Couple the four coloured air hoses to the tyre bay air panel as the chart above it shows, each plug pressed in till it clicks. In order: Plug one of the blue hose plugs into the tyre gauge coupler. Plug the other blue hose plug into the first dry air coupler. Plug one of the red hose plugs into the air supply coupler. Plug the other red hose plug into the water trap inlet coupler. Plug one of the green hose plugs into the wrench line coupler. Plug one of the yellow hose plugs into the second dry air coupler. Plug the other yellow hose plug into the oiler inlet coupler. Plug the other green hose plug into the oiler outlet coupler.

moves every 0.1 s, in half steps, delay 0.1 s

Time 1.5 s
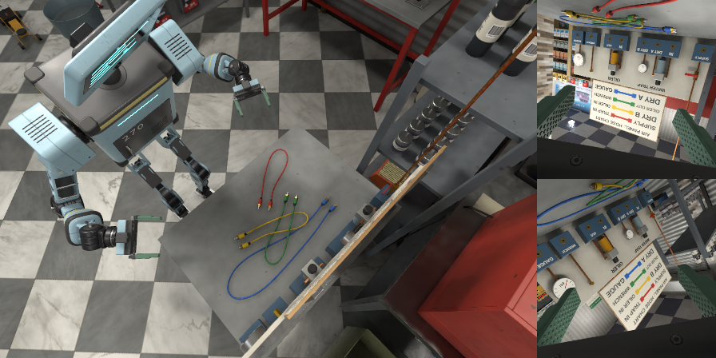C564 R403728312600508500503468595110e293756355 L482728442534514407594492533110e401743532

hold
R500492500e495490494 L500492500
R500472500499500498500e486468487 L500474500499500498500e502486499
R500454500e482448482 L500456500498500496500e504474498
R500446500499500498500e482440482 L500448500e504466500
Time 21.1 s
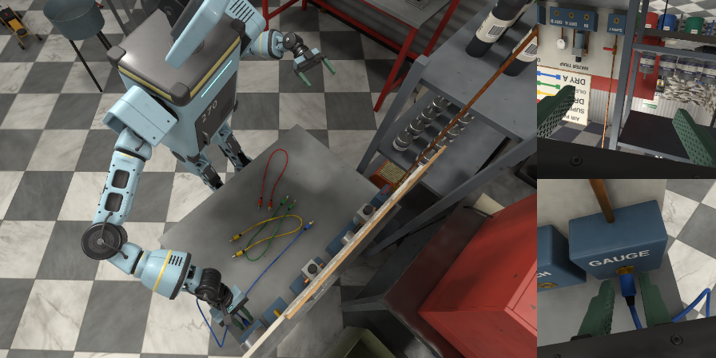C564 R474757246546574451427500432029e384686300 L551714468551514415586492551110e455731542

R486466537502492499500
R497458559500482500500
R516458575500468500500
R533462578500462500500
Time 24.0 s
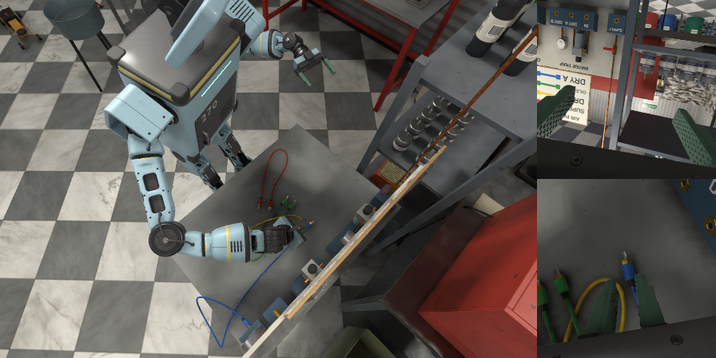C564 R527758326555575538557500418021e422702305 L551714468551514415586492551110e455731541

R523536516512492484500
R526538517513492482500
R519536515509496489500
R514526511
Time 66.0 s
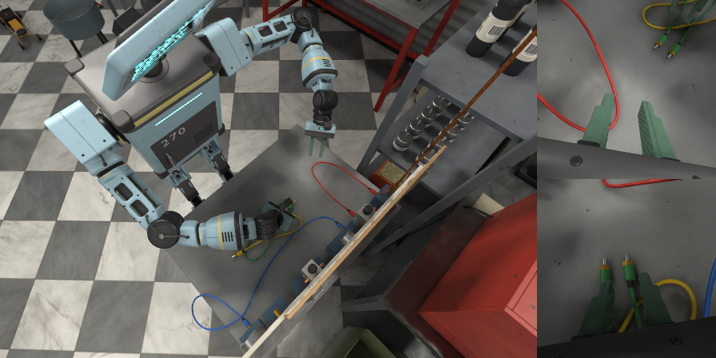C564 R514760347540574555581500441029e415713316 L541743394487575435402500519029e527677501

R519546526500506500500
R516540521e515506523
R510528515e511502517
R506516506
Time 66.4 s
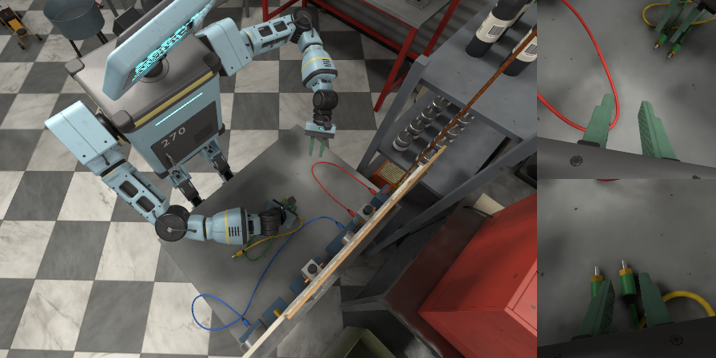C564 R517769352541574554579500439029e419715322 L541743394487575435402500519029e527677501

R502510503
hold
hold
R500500500500500500471
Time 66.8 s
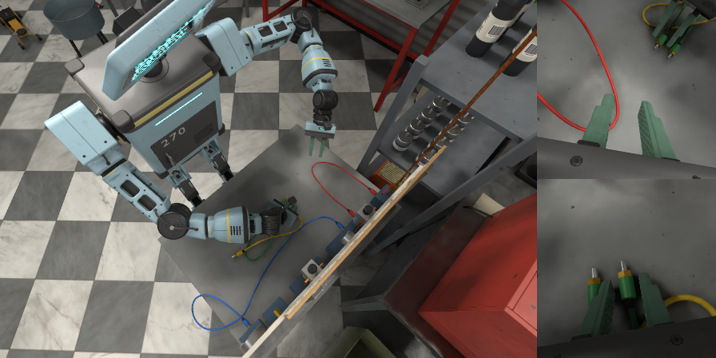C564 R517770352541574554579500439029e419716323 L541743394487575435402500519029e527677501

hold
hold
hold
hold
hold
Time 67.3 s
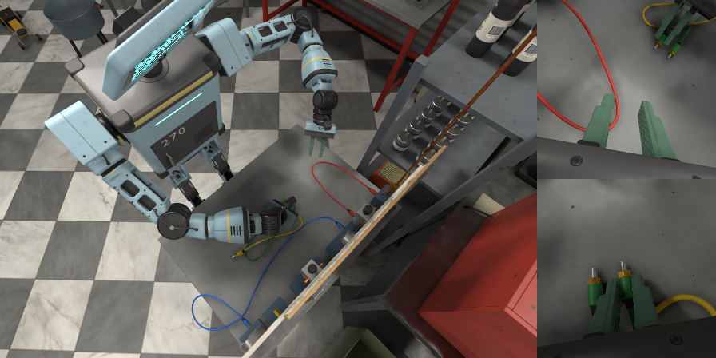C564 R517770352541574554579500439014e419716323 L541743394487575435402500519029e527677501

R499480498
R499458496500504500500
R498442489500516500500
R495436484500530500500
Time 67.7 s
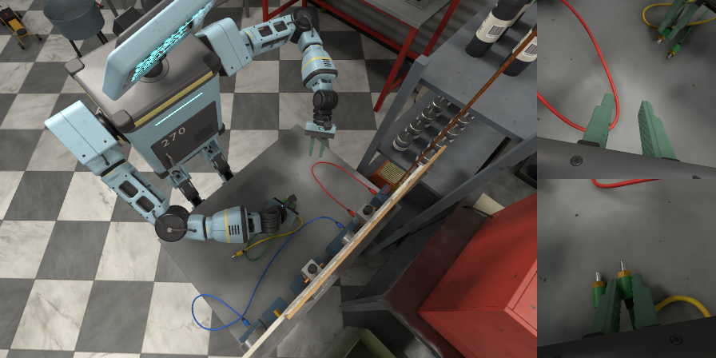C564 R517762351544574551576500434014e417714318 L541743394487575435402500519029e527677501

R492436477500536500500
R486440468500536500500
R482448459500534500500e462484458
R479456449500534500500e460484462
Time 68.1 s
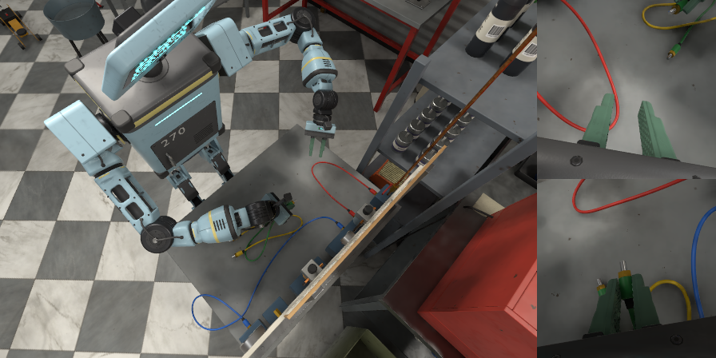C564 R514749344557574537555499417014e408711309 L541743394487575435402500519029e527677501

R473466444501536502500
R469476439501536502500
R468486437500536500500
R467490435500536500500
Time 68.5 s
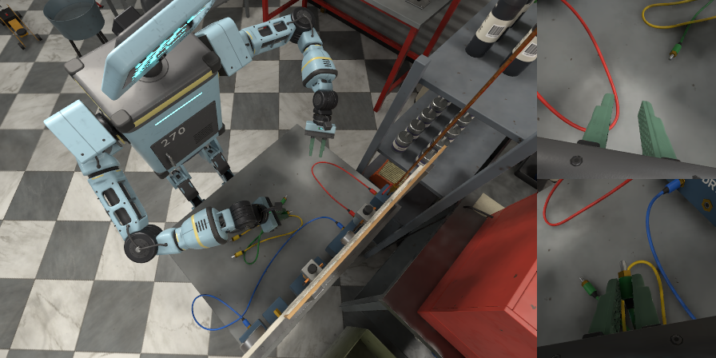C564 R508743331564574520530500405014e398711303 L541743394487575435402500519029e527677501

R466494434500536500500
R465496432500536500500
R466498434500536500500
R466500434500536500500
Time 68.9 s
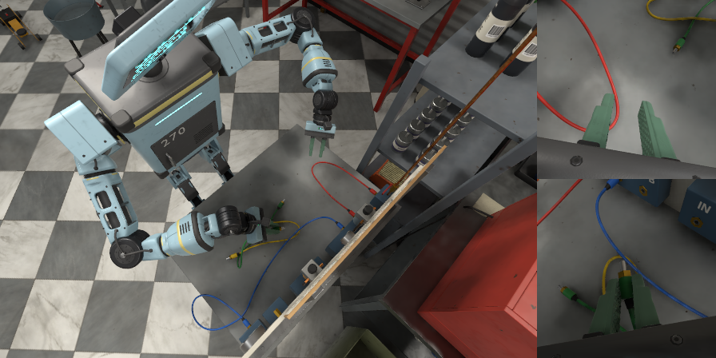C564 R501742318568574505507500400014e390712300 L541743394487575435402500519029e527677501

R464504435500534500500
R463506433500534500500
R463508433500536500500e468502495
R463510433498536501500
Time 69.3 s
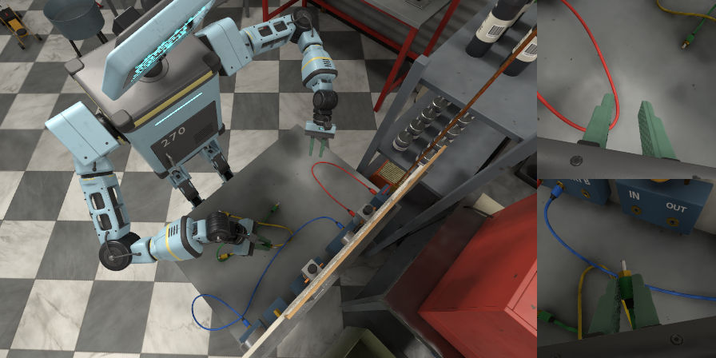C564 R491743301566574484476501403014e380713299 L541743394487575435402500519029e527677501

R466514434498536501500
R469518434500536500500
R476524434500536500500
R485530433500536500500
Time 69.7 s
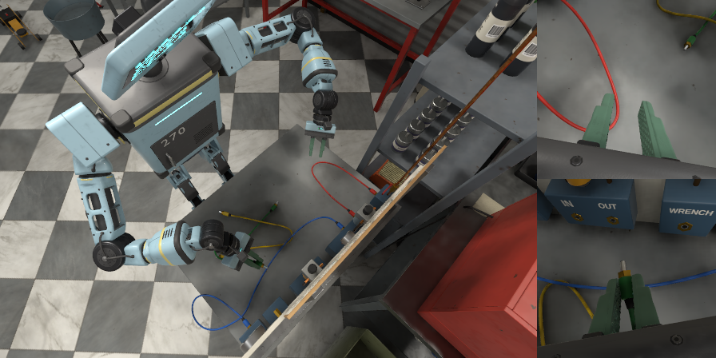C564 R484747287559574467451500413014e376715299 L541743394487575435402500519029e527677501

R494534437500536500500
R502538441498534501500
R510538450498526501500
R515534461500518500500
